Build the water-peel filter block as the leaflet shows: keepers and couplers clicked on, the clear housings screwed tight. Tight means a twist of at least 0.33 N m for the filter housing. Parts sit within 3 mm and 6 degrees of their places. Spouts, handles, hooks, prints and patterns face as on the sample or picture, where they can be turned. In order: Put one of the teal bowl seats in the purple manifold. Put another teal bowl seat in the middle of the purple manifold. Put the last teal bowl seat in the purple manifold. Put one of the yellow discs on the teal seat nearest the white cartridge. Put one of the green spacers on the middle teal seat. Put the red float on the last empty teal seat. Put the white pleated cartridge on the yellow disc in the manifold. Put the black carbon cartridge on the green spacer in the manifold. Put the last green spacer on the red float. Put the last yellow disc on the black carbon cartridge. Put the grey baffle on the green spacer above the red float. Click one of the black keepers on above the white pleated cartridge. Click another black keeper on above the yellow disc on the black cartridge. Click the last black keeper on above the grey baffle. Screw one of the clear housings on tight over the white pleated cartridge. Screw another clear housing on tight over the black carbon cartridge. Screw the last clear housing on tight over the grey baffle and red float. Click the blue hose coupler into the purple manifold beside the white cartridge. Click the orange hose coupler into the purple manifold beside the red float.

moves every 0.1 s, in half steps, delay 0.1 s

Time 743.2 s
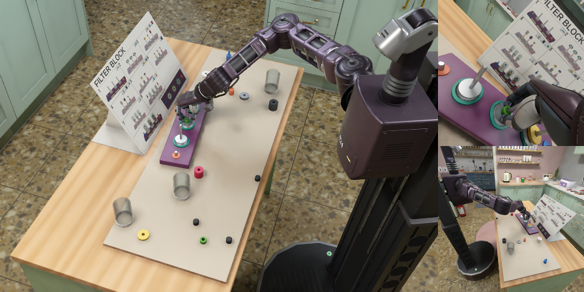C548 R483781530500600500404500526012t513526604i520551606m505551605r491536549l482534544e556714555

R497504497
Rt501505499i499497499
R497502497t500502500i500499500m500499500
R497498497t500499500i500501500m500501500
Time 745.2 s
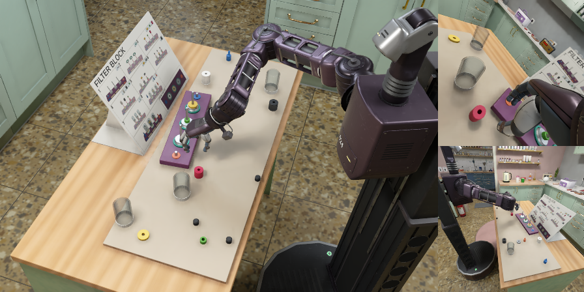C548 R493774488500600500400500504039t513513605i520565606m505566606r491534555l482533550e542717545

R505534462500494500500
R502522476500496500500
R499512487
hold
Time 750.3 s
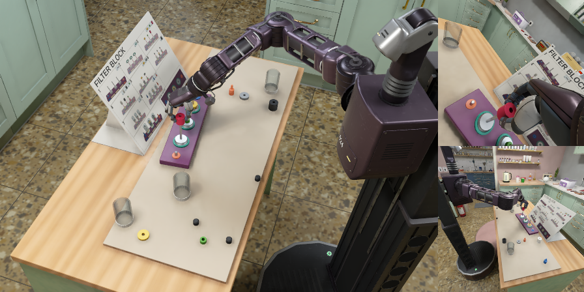C548 R479761510500600500400500501022t513521604i520555606m505556605r492536548l482535543e549711552

R497516495
R499520496
R499522498
R497528497
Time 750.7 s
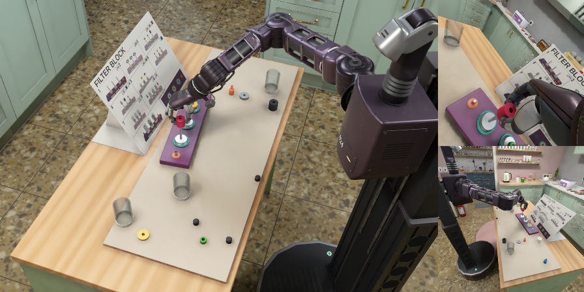C548 R479764510500600500400500501022t513521604i520555606m505556605r492536548l482535543e549711552

R497536497e528496519
R497544497
R499550498
R499548498
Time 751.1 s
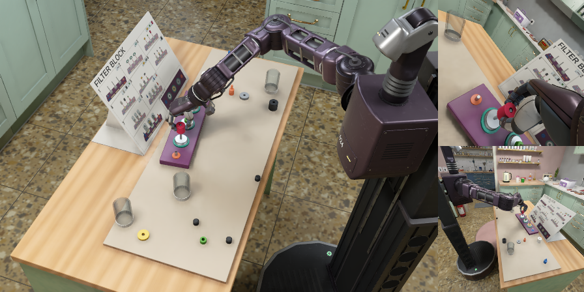C548 R479772510500600500400500501022t513521604i520555606m505556605r492536548l482535543e548713551

R497540497
R497528497
R499518498
R499510498
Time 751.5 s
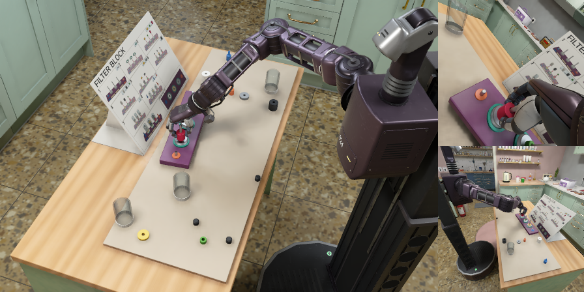C548 R479779510500600500400500501022t512521604i520555606m505556605r492536548l482535543e548716550

hold
hold
Rt500505499i500497499m500498499
R497498497t501500500i500499500m500499500
R496484499t500498500i500502500m500502500
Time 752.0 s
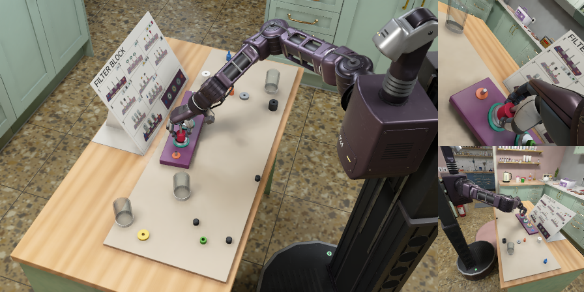C548 R479779510500600500400500501022t512521604i520555606m505556605r492536548l482535543e548716550

R497468503t500496500i500505500m500504500
R500456518500504500500t500490500i500513500m500512500r500500501l500500501
R502450537500510500500m500510500r500499504l501498502
R504452563500516500500t500495500i500507500r500499503l500498504
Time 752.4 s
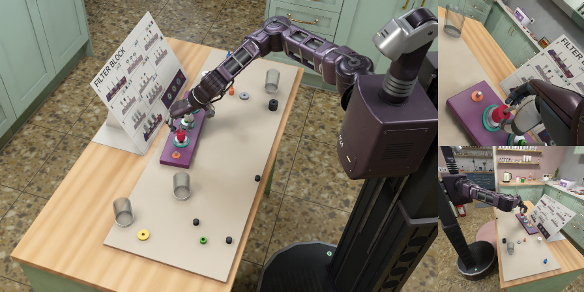C548 R479773512500600500400500502032t512516604i520560606m505561606r492536548l482535543e549713551

R505460583500522500500r500498503l500499503
R508474598500524498500r500499504l500500502
R513486606500526498500l500501503
R516496610500528500500m500499500
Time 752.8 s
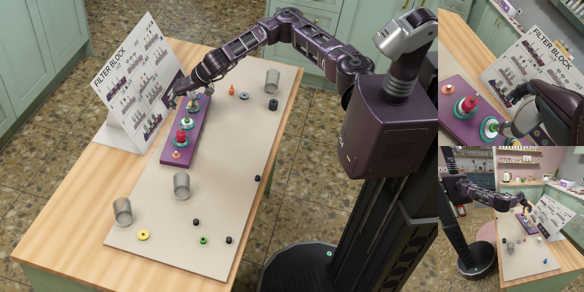C548 R481764529500600500401500516044t512511604i520567606m505568606r492534552l482533547e558709557

R518502609500528500500r500500502l500500501
R522512608500528500500l501499502
R525524604500526498500
R528534603502526499500l500500501
